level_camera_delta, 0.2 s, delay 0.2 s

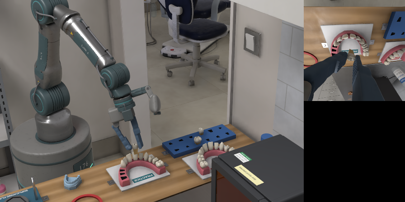R -86 853 1336, 26 93 -26, 96 -22 17, 20. Camera 958, -2 46 89, 100 4 0

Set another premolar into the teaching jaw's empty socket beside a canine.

R454527467500515504480
